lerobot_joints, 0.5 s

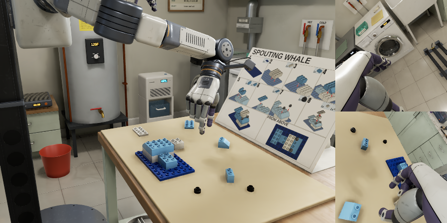R joints 44 73 -61 84 -117 107 -28, 384 -589 81, -1 2 -100, -81 -59 0, 28, tips 15 17 124, 15 77 126, 6 43 74, -10 40 66, -21 39 59. L joints 82 53 -52 109 66 -97 46, 560 255 400, 0 0 -100, -100 0 0, 96, tips 15 12 123, 21 -106 124, 4 -106 125, -13 -107 122, -28 -104 102. Torso joints 785. Base. Camera -79 -1262 390, 43 85 -31, 89 -45 0
{"right_j1.pos": 44.1, "right_j2.pos": 73.3, "right_j3.pos": -60.9, "right_j4.pos": 83.8, "right_j5.pos": -116.7, "right_j6.pos": 106.9, "right_j7.pos": -28.0, "right_grip.pos": 29, "right_thumb_x.pos": 14.9, "right_thumb_y.pos": 17.0, "right_thumb_z.pos": 124.1, "right_index_x.pos": 15.1, "right_index_y.pos": 76.6, "right_index_z.pos": 125.6, "right_middle_x.pos": 6.0, "right_middle_y.pos": 43.3, "right_middle_z.pos": 74.5, "right_ring_x.pos": -10.0, "right_ring_y.pos": 40.4, "right_ring_z.pos": 66.2, "right_little_x.pos": -21.0, "right_little_y.pos": 39.4, "right_little_z.pos": 59.2, "left_j1.pos": 81.9, "left_j2.pos": 52.7, "left_j3.pos": -52.3, "left_j4.pos": 109.0, "left_j5.pos": 65.5, "left_j6.pos": -97.4, "left_j7.pos": 45.9, "left_grip.pos": 100, "left_thumb_x.pos": 15.1, "left_thumb_y.pos": 12.0, "left_thumb_z.pos": 123.1, "left_index_x.pos": 21.1, "left_index_y.pos": -105.7, "left_index_z.pos": 124.2, "left_middle_x.pos": 4.0, "left_middle_y.pos": -106.2, "left_middle_z.pos": 125.3, "left_ring_x.pos": -12.5, "left_ring_y.pos": -106.9, "left_ring_z.pos": 121.5, "left_little_x.pos": -28.1, "left_little_y.pos": -104.4, "left_little_z.pos": 102.2, "t1.pos": 785.5, "forward.pos": 0.0, "left.pos": 0.0, "turn_left.pos": 0.0}

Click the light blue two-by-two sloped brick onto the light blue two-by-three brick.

{"right_j1.pos": 48.8, "right_j2.pos": 64.5, "right_j3.pos": -63.4, "right_j4.pos": 73.1, "right_j5.pos": -126.7, "right_j6.pos": 103.9, "right_j7.pos": -41.0, "right_grip.pos": 29, "right_thumb_x.pos": 14.8, "right_thumb_y.pos": 16.8, "right_thumb_z.pos": 124.2, "right_index_x.pos": 14.6, "right_index_y.pos": 77.0, "right_index_z.pos": 125.8, "right_middle_x.pos": 6.0, "right_middle_y.pos": 43.3, "right_middle_z.pos": 74.6, "right_ring_x.pos": -10.0, "right_ring_y.pos": 40.4, "right_ring_z.pos": 66.5, "right_little_x.pos": -20.7, "right_little_y.pos": 39.4, "right_little_z.pos": 59.3, "left_j1.pos": 81.9, "left_j2.pos": 52.8, "left_j3.pos": -52.2, "left_j4.pos": 109.1, "left_j5.pos": 65.6, "left_j6.pos": -97.4, "left_j7.pos": 46.0, "left_grip.pos": 100, "left_thumb_x.pos": 15.1, "left_thumb_y.pos": 12.0, "left_thumb_z.pos": 123.1, "left_index_x.pos": 21.1, "left_index_y.pos": -105.7, "left_index_z.pos": 124.2, "left_middle_x.pos": 4.0, "left_middle_y.pos": -106.2, "left_middle_z.pos": 125.3, "left_ring_x.pos": -12.5, "left_ring_y.pos": -106.9, "left_ring_z.pos": 121.5, "left_little_x.pos": -28.1, "left_little_y.pos": -104.4, "left_little_z.pos": 102.2, "t1.pos": 785.5, "forward.pos": 0.0, "left.pos": 0.0, "turn_left.pos": 0.0}
